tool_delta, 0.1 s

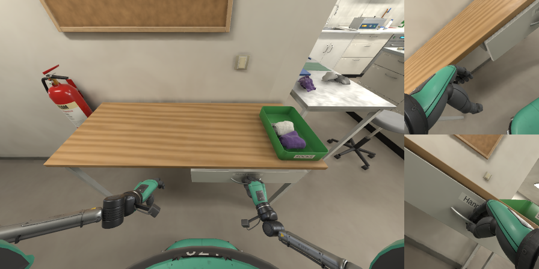R 218 669 308, -16 68 72, -6 -73 68, 0, tips 15 42 123, 22 50 124, 5 46 121, -12 48 121, -28 51 109. L -185 591 207, 11 99 0, -15 2 -99, 72, tips 15 -3 125, 21 -90 126, 4 -91 125, -12 -91 122, -28 -93 108. Base. Head 0 43. Camera 1383, 0 72 70, 100 0 0

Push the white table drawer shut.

R498510507500500500500t503526488i498491496m500502501r500501500l500499500 L500499500500500500500t500500500i500500500m500500500r500500500l501501501 B500500500
